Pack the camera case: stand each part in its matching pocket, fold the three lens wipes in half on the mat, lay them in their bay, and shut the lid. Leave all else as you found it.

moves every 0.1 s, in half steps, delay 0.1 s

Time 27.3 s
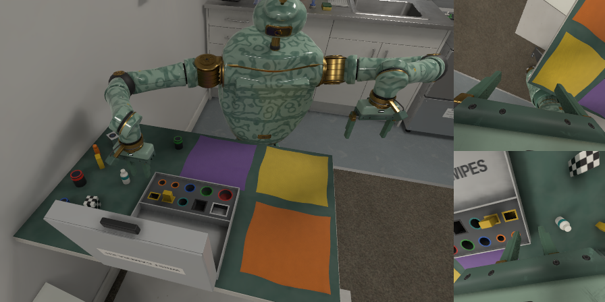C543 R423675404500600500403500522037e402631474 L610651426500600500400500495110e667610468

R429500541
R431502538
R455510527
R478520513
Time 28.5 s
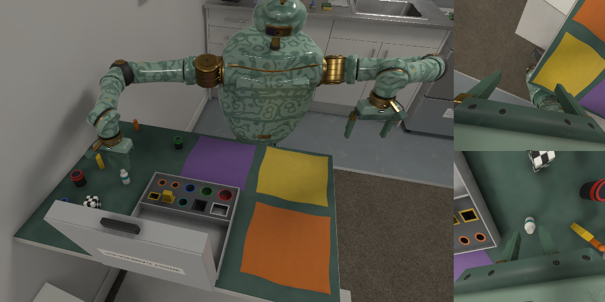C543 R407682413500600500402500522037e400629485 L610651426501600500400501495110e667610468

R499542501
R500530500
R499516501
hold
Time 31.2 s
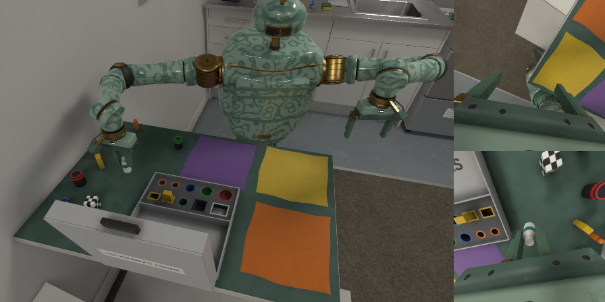C543 R414672409500600500402500522024e401629479 L610651426501600500400501495110e667610468

R581498462e516504442
R583500461e522504436
R583498461
R583500461
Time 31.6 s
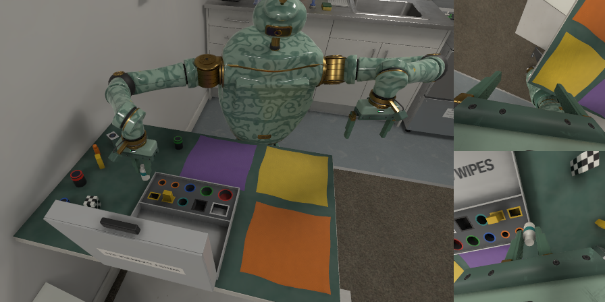C543 R432672400500600500402499522024e405631465 L610651426501600500400501495110e667610468

R583498461
R581500462499500499500
R578502463
R566516468
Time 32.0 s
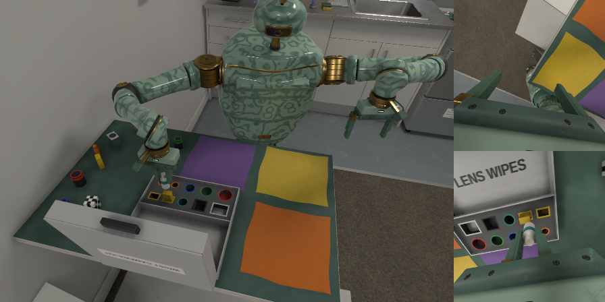C543 R450672392500600501402500522024e412633451 L610651426501600500400501495110e667610468

R550532477
R526542488
R508540497
R499524501
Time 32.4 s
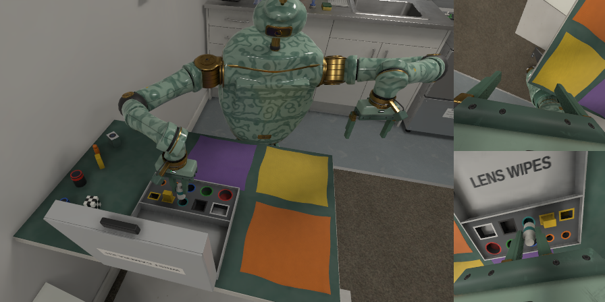C543 R461679386500600500402500522024e418638443 L610651426501600500400501495110e667610468

hold
hold
R501498501
hold
R501502501
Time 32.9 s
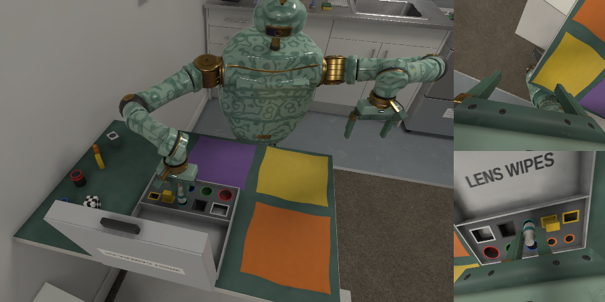C543 R461681386500600500402500522024e418639444 L610651426500600500400500495110e667610468

R501504501
R500504500
R500504500
R501506501
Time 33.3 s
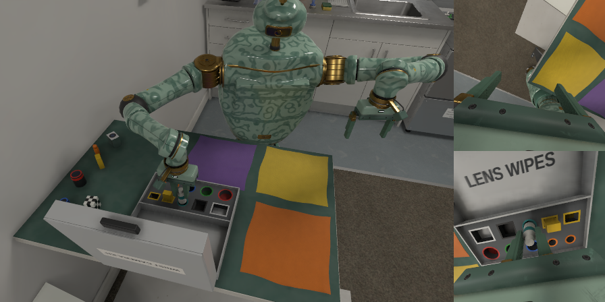C543 R461682386500600500402500522024e418639443 L610651426500600500400500495110e667610468

R501508501
R499508501
R499508501
R499508501
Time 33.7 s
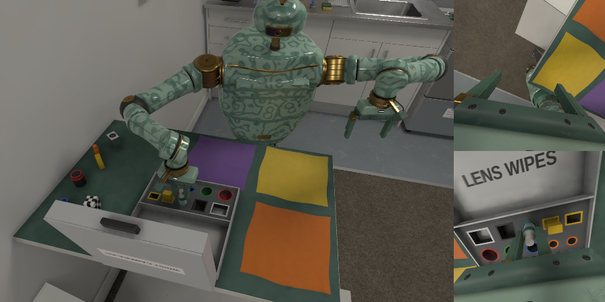C543 R461684386500600500402500522024e418640444 L610651426500600500400500495110e667610468

R500510500
R500510500
R501508501
R500508503
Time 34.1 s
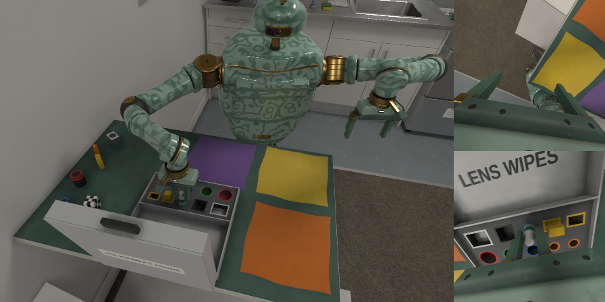C543 R461686386500600500402500522024e418641444 L610651426500600500400500495110e667610468

R500508503
R500508500
R500508500
hold
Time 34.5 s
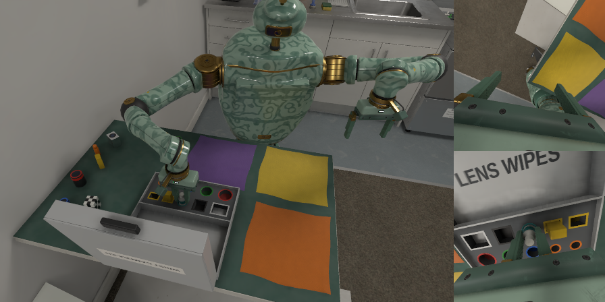C543 R462688386500600500402500522024e418642444 L610651426500600500400501495110e667610468

R499498501
hold
hold
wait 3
R501500501500500500510
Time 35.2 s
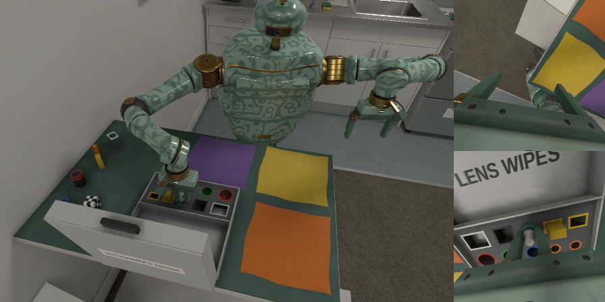C543 R461688386500600500402500522024e418642444 L610651426500600500400501495110e667610468

R501500501500500500508
hold
hold
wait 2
R499480501
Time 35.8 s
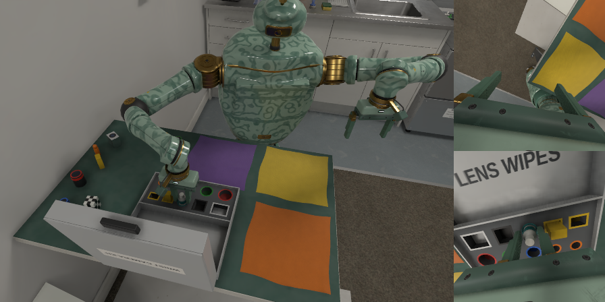C543 R462688386500600500402500522032e418642444 L610651426501600500400501495110e667610468

R499460501
R494440500
R490436499
R492458501
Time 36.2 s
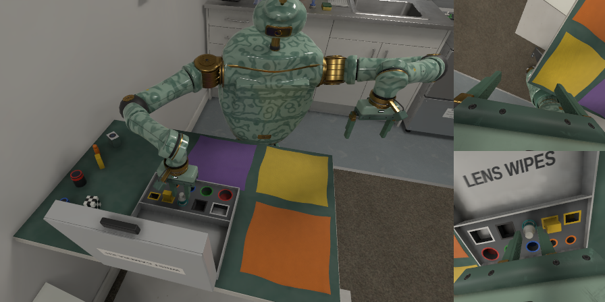C543 R461681386500600500402500522032e418638444 L610651426501600500400501495110e667610468

R497484500
hold
hold
R467496501500498500524
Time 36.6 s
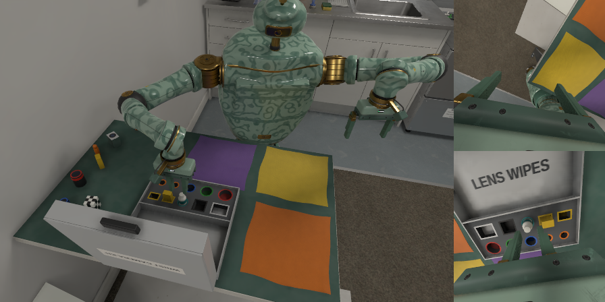C543 R460675386500600500402500522032e418635443 L610651426501600500400501495110e667610468

R433492500500496500500
R415494500500494500500
R412498500500494500500
R413500498500494500500
